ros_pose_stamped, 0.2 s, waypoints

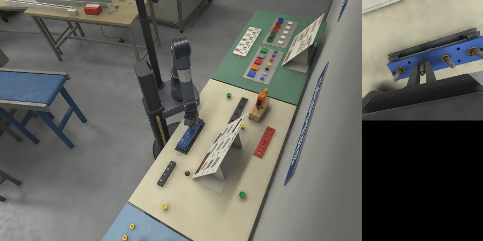R 12 -278 74, 0 0 -100, -79 -61 0, 16. Base. Camera -300 -1101 1356, 17 57 -81, 92 -39 -9
pose: {position: {x: 0.0119, y: -0.2777, z: 0.0742}, orientation: {x: -0.896, y: 0.443, z: -0.001, w: 0.002}}
gripper: {position: 0.0157}
base: {forward: 0.0000, left: 0.0000, turn_left: 0.000}

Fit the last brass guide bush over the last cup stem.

pose: {position: {x: 0.0115, y: -0.2779, z: 0.0720}, orientation: {x: -0.896, y: 0.443, z: -0.001, w: 0.002}}
gripper: {position: 0.0000}
base: {forward: 0.0000, left: 0.0001, turn_left: 0.000}
